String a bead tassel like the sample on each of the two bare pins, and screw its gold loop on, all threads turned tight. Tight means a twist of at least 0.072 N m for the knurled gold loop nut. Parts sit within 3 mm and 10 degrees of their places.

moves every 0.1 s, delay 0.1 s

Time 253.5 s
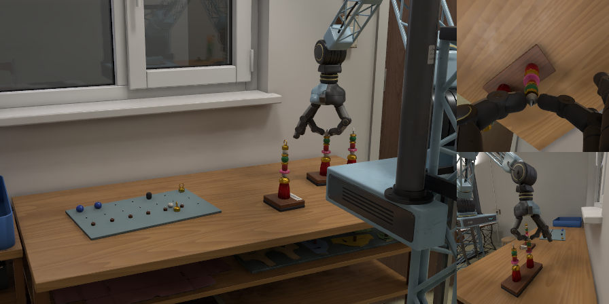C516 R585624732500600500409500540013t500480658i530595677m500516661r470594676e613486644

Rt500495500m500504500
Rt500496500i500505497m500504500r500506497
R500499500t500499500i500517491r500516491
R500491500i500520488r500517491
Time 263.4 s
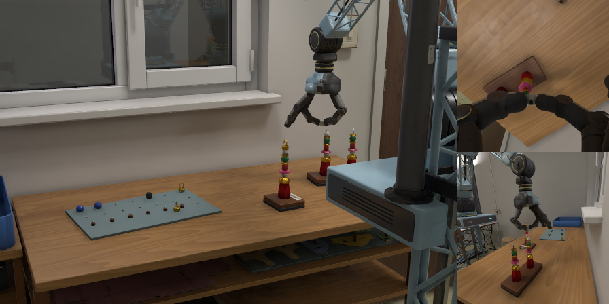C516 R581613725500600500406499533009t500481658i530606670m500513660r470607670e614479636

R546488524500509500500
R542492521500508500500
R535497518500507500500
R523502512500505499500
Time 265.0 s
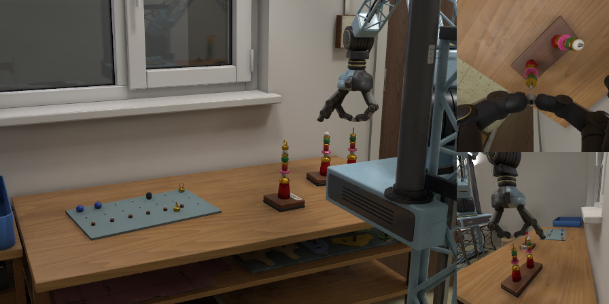C516 R608615739500600500414500551009t500481658i530606670m500513660r470607670e624484642

R500509500
R501506500
R501505501
R500504501
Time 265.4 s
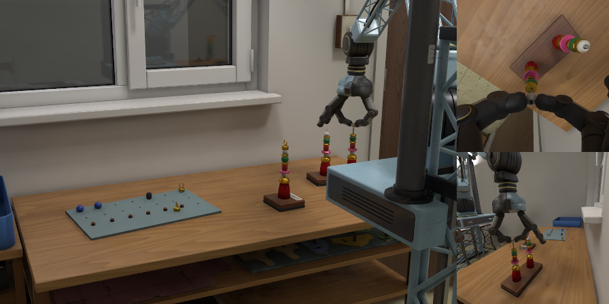C516 R608619739500600500414500551009t500481658i530606670m500513660r470607670e624486644

R500504500
hold
hold
hold
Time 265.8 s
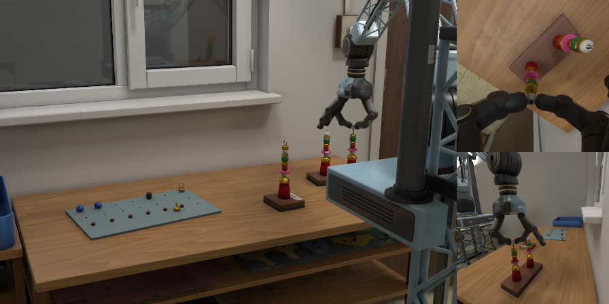C516 R608620739500600500414500551009t500481658i530606670m500513660r470607670e624487645

R500504500
R500508500i500501500m500497499
R500510500t500501500m500499500
R500508500t500499500i500499500m500501500
R500505500i500499500
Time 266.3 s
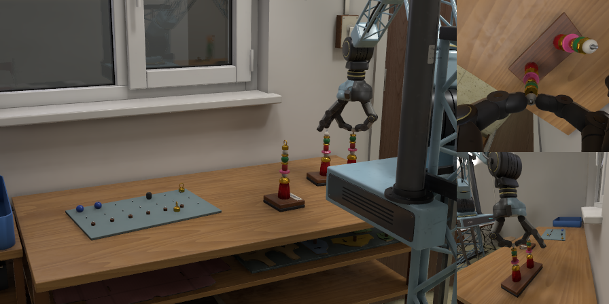C516 R608623739500600500414500551010t500481658i530607670m500514661r470607670e624488646

Rt500499500m500501499
Rt500498500
Rt500496500m500503500
Rt500496500m500504500
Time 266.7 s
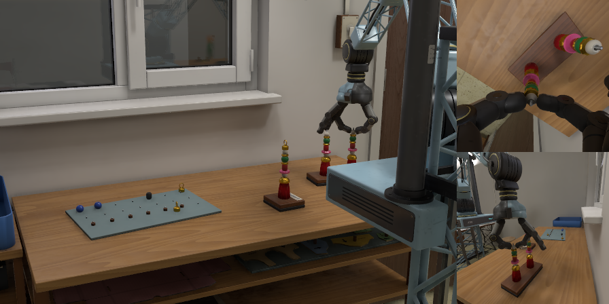C516 R608624739500600500414500551013t500479658i530606670m500515660r470607670e624488646

Ri500507496m500505500r500507496
R500498500t500500499i500510493r500512492
R500491500t500501500i500511493r500513490
R499483500i500510493m500502500r500507494
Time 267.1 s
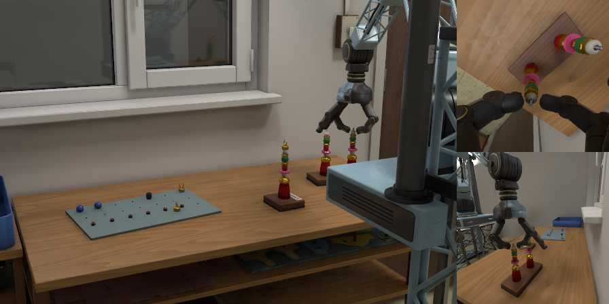C516 R608624739500600500414500551021t500476658i530611667m500520660r470614666e624488646

R498477499t500497500i500507495m500505500r500505496
R495477498t500496500i500506495m500505500r500506494
R485482496r500508493
R474489492499499500500r500505496
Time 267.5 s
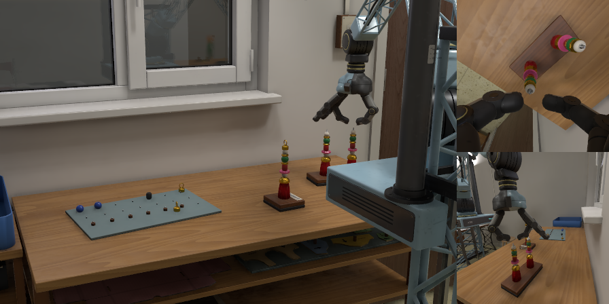C516 R607615739500600501414500551026t500475658i530622659m500524660r470619662e623484643

R463497490r500505496
R455504488500499500500r500502498
R451509487500499500500
R451511486500499500500
